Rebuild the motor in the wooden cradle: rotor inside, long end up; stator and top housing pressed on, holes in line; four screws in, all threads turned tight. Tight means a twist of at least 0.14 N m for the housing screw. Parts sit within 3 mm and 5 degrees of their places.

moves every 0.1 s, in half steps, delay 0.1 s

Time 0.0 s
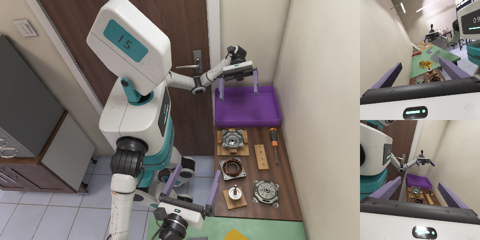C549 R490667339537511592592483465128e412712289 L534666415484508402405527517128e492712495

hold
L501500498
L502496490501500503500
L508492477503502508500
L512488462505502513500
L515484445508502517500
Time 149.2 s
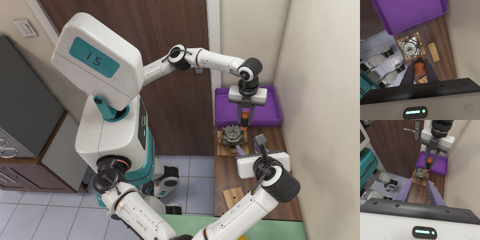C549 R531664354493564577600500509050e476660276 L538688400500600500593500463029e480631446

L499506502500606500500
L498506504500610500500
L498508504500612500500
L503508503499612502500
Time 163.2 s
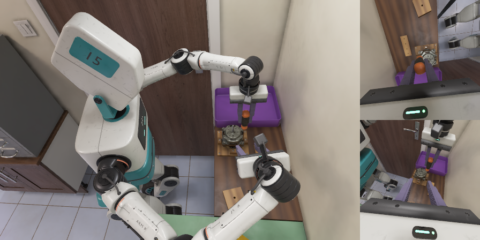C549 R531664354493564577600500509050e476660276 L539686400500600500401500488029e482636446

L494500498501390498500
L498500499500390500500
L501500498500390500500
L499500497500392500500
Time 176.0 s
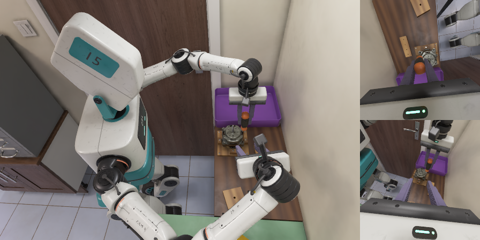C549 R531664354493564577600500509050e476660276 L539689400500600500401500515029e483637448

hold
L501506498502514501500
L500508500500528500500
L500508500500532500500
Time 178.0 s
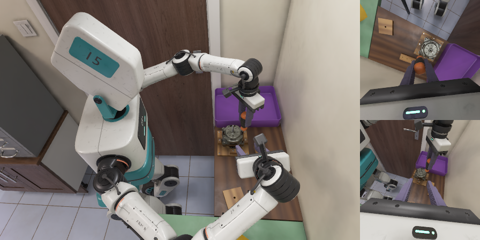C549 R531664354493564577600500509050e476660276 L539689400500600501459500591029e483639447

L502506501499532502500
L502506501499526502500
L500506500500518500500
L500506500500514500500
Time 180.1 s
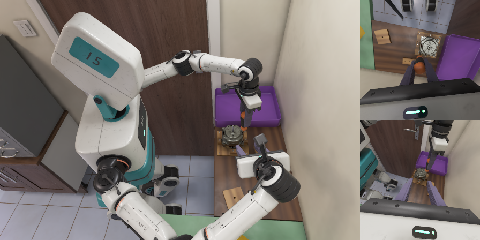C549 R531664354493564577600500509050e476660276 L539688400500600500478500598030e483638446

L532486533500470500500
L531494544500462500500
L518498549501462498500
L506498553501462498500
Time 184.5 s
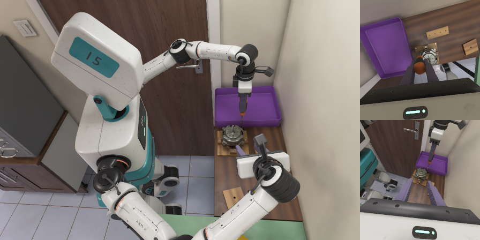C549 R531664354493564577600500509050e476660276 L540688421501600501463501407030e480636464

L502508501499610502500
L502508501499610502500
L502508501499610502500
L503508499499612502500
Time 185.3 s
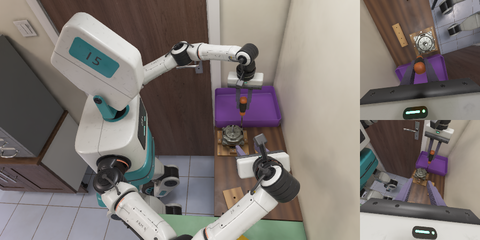C549 R531664354493564577600500509050e476660276 L541688421500600500411500546030e482639463

L499506497500612500500
L499506497500612500500
L501506498499610502500
L502506496501602503500
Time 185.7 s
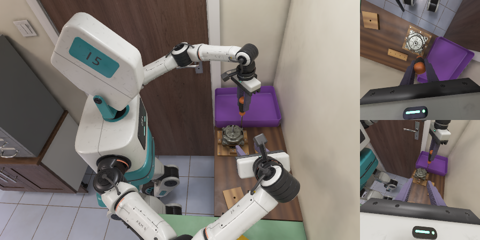C549 R531664354493564577600500509050e476660276 L541688421501600500475500597030e482640463

L502506496501564503500
L500506500499524502500
hold
hold
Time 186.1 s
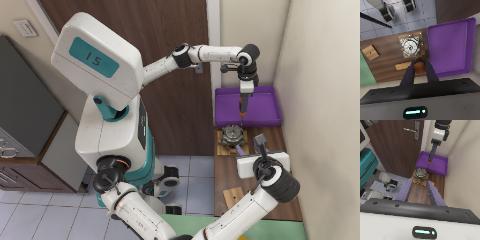C549 R531664354493564577600500509050e476660276 L541688421500600500514500599030e482641463

L498498499500496500500
L498490499500486500500
L500488500499448502500
L498492499500410500500
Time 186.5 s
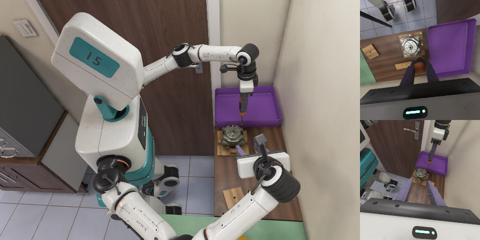C549 R531664354493564577600500509050e476660276 L541687421500600500504500600030e482640462

L499498502500394500500
L499500502500390500500e493490506
L499500502500390500500
L499498502500390500500
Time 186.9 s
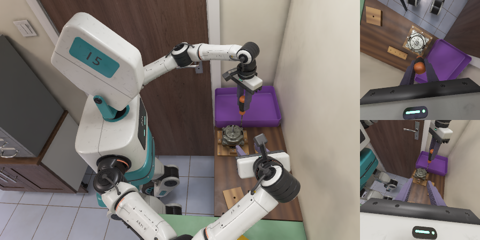C549 R531664354493564577600500509050e476660276 L541686421500600500431500572030e481638462

L500500500500390500500
L499500502500390500500
L498500499500392500500
L496500498501392498500
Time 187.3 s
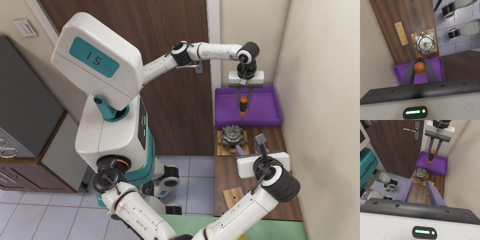C549 R531664354493564577600500509050e476660276 L541686421499600500400499497030e481637463

L496498498501390498500
L500498500500390500500
L499500497500390500500
L499500497500390500500
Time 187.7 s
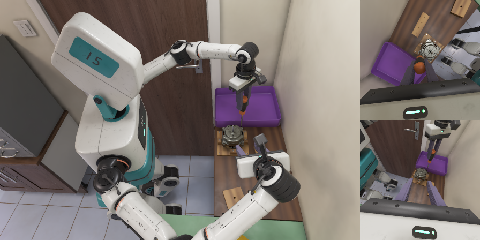C549 R531664354493564577600500509050e476660276 L540686421499600500435500424030e481636463

L499498497501390498500
L500500500500390500500
L501500498500390500500e494488499
L503500499500390500500
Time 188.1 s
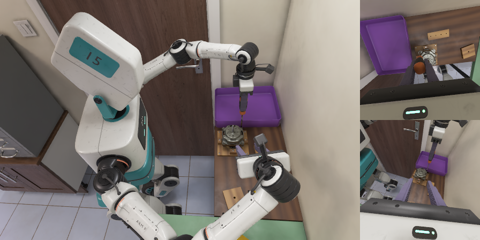C549 R531664354493564577600500509050e476660276 L540686420499600500513500401030e480634462

L500498500500392500500
L500500500500392500500
L499500497501390498500
L502502501500394500500
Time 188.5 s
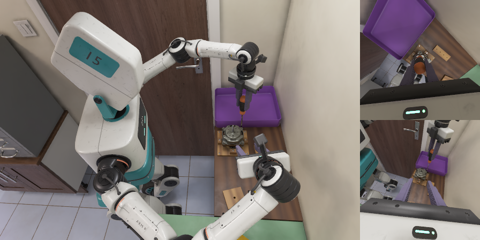C549 R531664354493564577600500509050e476660276 L541686420500600500582500443030e480632462

L500508500500420500500
L500516500500458500500
L500512500500522500500
L502508501499580502500
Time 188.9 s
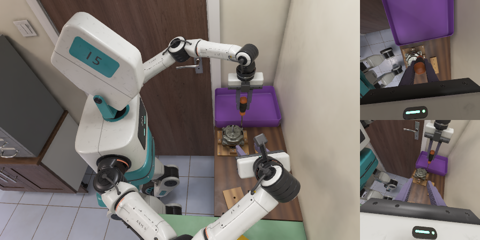C549 R531664354493564577600500509050e476659276 L541688420500600500599500485030e480633463

L497508501500606500500
L498508499500612500500
L497508501500612500500
L502508501499612502500
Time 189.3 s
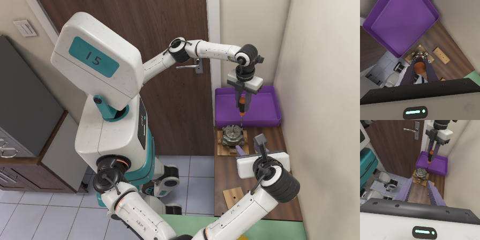C549 R531664354493564577600500509050e476660276 L540688420500600501560500420030e480634463

L502508501499612502500
L502508501499612502500
L499508502498612499500
L501508503497612501500
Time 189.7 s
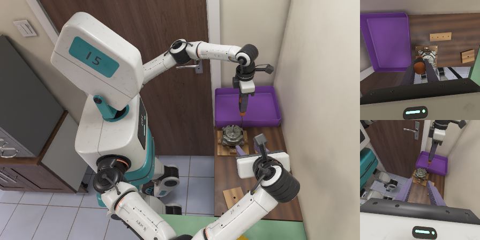C549 R531664354493564577600500509050e476660276 L540688421500600501481501402030e481636464

L503508499499614502500
L503508499499614502500
L501508498499612502500e499506502
L500508500497612501500e499504506
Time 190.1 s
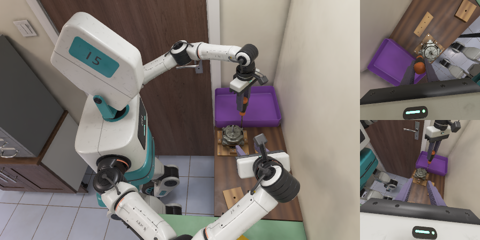C549 R531664354493564577600500509050e476660276 L541688421500600501414501448030e481637464

L500508500497612501500
L501508498499612502500
L501506498499614502500
L501506498499614502500
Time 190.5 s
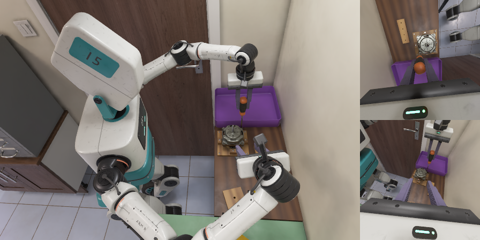C549 R531664354493564577600500509050e476660276 L541688421501600501404501529030e481638464

L500506500499612502500
L500506496501612503500
L500506496501612503500
L500506496501604503500
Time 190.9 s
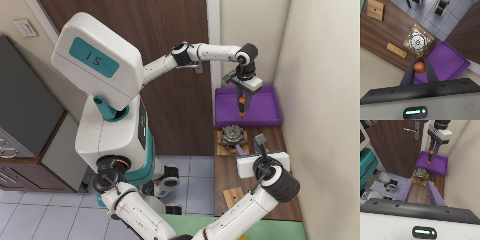C549 R531664354493564577600500509050e476660276 L541688421501600501458500591030e482640463

L502506501498566504500
L498506499499526502500
hold
hold
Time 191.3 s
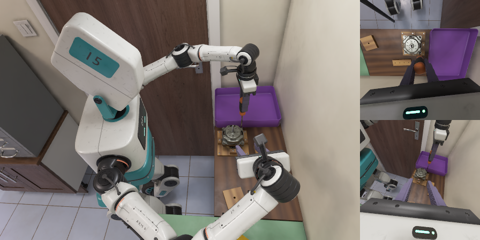C549 R531664354493564577600500509050e476660276 L541688421501600501496499600030e482640463

hold
L501498503498498504500
L497490501499486502500
L499488502499450502500
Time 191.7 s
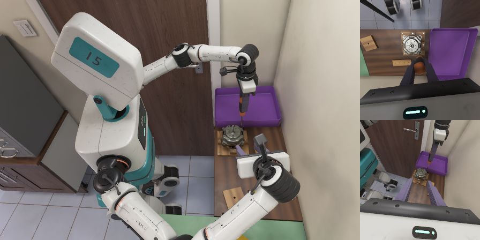C549 R531664354493564577600500509050e476660276 L542688421500600500493500600030e482640463

L499492502500412500500
L499498502500394500500
L499500502500390500500
L500500500500390500500
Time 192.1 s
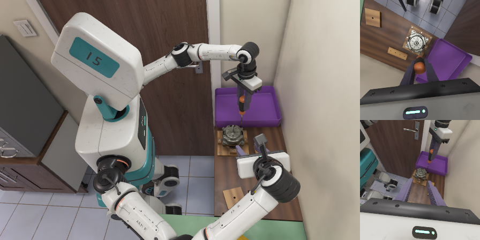C549 R531664354493564577600500509050e476660276 L541687421500600500433500575030e482639463

L500500500500390500500
L498498499500392500500e495488502
L497498501500392500500
L497500501500390500500
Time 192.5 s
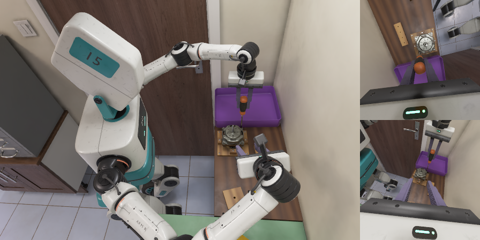C549 R531664354493564577600500509050e476660276 L541686421500600500400500501030e481637463

L498500499500390500500
L497500497501390498500
L497500497501390498500
L498498499500390500500
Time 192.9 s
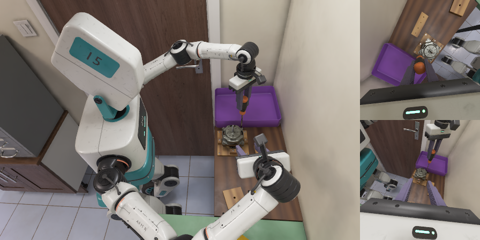C549 R531664354493564577600500509050e476660276 L540687421500600500433500426030e481636463

L499500497500390500500
L501500498500390500500
L501498498500392500500
L503498499500390500500
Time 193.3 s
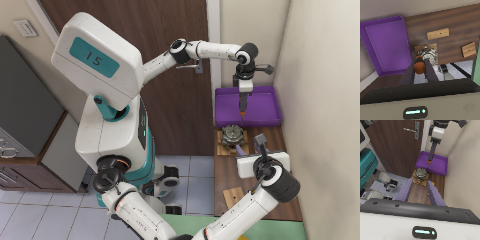C549 R531664354493564577600500509050e476660276 L540686421500600500510500400030e480635463

L501500498500390500500
L501500498500390500500
L502500501500390500500e495486496
L501500498500392500500
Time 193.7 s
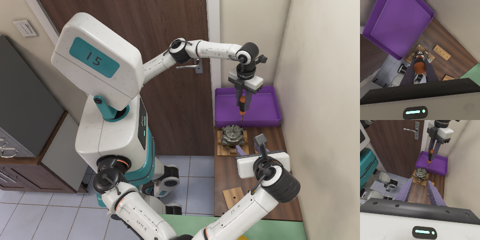C549 R531664354493564577600500509050e476660276 L541687420500600500581500441030e480633462

L500500500500396500500
L500508500500420500500
L502516501500458500500
L501514498502522501500
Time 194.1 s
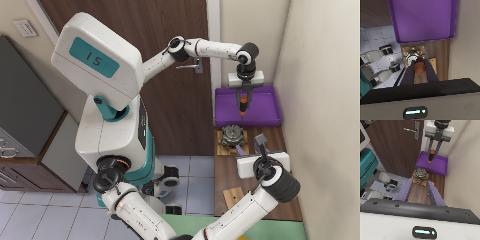C549 R531664354493564577600500509050e476660276 L541688420500600500600500503030e479632462

L499508497502580501500
L497508501500606500500
L499508502499612502500
L499508502499612502500
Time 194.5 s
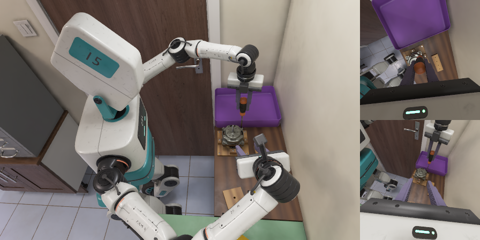C549 R531664354493564577600500509050e476660276 L540688420500600500586500449030e480634462

L497508501500612500500
L498508504498612499500
L502508501499612502500
L502508501499612502500
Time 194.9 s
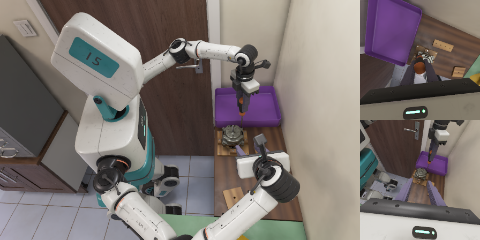C549 R531664354493564577600500509050e476660276 L540688421500600500520500402030e480635463

L500508500500612500500
L501508503497612501500
L501508503497614501500
L503508499499614502500
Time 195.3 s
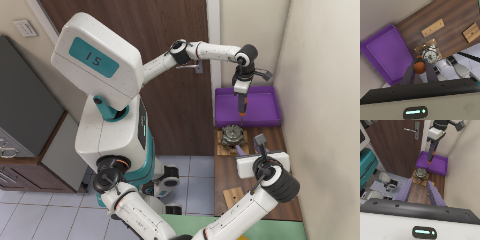C549 R531664354493564577600500509050e476660276 L540688421500600501440501420030e481637464

L503506499499612502500
L503506499499612502500
L502506501497612501500
L500506500497612501500
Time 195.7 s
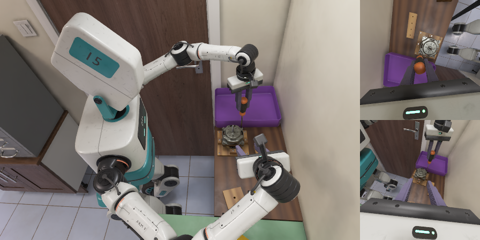C549 R531664354493564577600500509050e476660276 L541688421501600501400501491030e481639464

L501506498499612502500
L501506498499612502500
L501506498499612502500
L501506498499612502500e504502495
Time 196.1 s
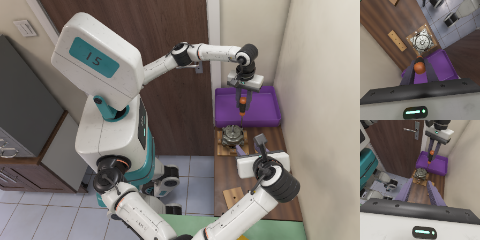C549 R531664354493564577600500509050e476660276 L541688421501600500426501567030e482640464

L500506496501606503500
L500506496501566503500
L498506499499524502500
hold
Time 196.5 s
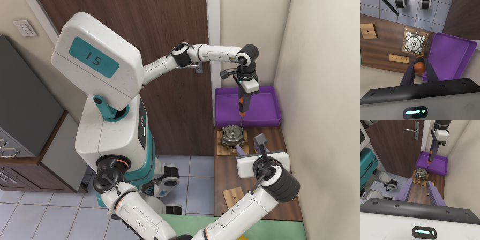C549 R531664354493564577600500509050e476660276 L541688421501600501477499597030e482640463

hold
L498498499499498502500
L499490497501488503500
L499488502499452502500
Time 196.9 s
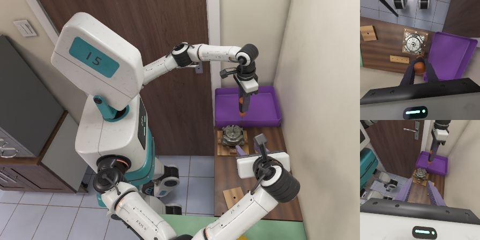C549 R531664354493564577600500509050e476660276 L541688421501600500475500597030e482639463

L499492502500412500500
L501498503500394500500
L500500500500390500500
L497500501500390500500
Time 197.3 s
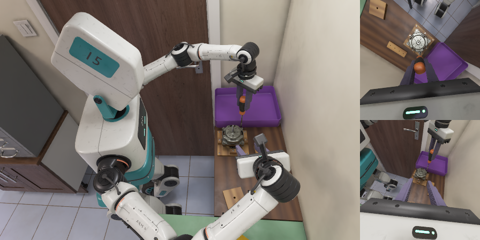C549 R531664354493564577600500509050e476660276 L541687421500600500421500562030e482638462

L497498501500390500500
L500498500500390500500
L496500498501390498500
L496500498501392498500e492488508
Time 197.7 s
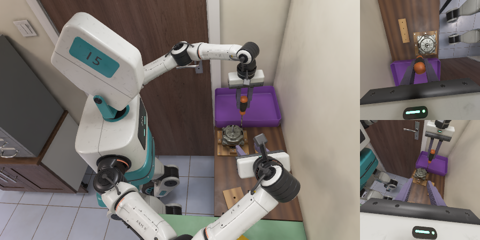C549 R531664354493564577600500509050e476660276 L541687421500600500402500482030e481638463

L497500503498392499500
L497498501498390499500
L499500497500390500500
L500500496500390500500
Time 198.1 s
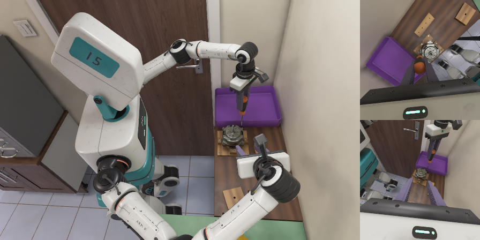C549 R531664354493564577600500509050e476660276 L540687421500600500447500415030e480635464

L500500496500390500500
L501500498500390500500
L501500498500390500500
L501498498500390500500
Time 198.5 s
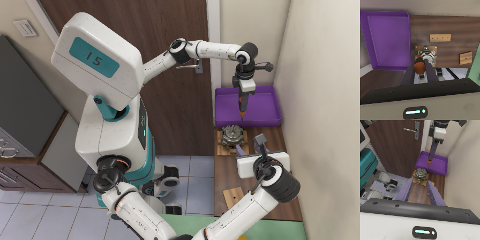C549 R531664354493564577600500509050e476660276 L540687420500600500528500404030e480634463

L500498500500392500500
L502500501500390500500
L503500499500390500500
L503500497502390501500
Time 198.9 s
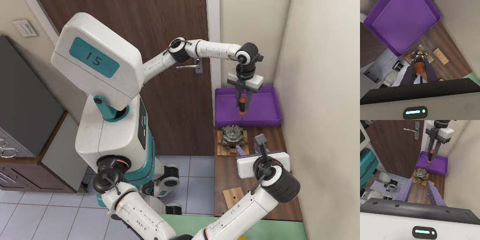C549 R531664354493564577600500509050e476660276 L540687420500600500590500456030e480633462

L501500498500396500500e498484490
L502508501500420500500
L502516501500458500500
L498514499500522500500
